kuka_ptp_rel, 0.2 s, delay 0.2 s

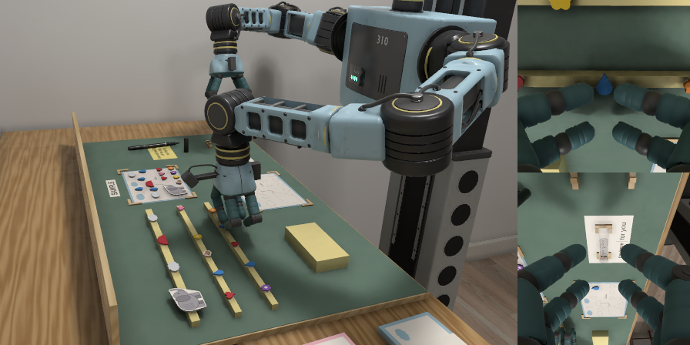R joints 104 92 -99 133 -76 84 40, 337 -278 132, -1 26 -97, -100 0 0, 28, tips 19 -22 131, 19 22 131, -19 22 131, -19 -22 131. L joints 76 37 -87 98 -99 88 -30, 458 127 18, -7 0 -100, 0 -100 0, 14, tips 19 15 109, 19 -15 109, -19 -15 109, -19 15 109. Torso joints 635. Base. Camera 737 875 451, -36 -85 -37, -93 37 5

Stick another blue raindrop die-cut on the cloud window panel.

L: GRIP(3.5)
L: SET_thumb({thumb_x 0.0, thumb_y -2.5, thumb_z 0.0})
L: SET_index({index_x 0.0, index_y 2.6, index_z -0.1})
L: SET_middle({middle_x 0.0, middle_y 2.6, middle_z -0.1})
L: SET_ring({ring_x 0.0, ring_y -2.6, ring_z -0.1})
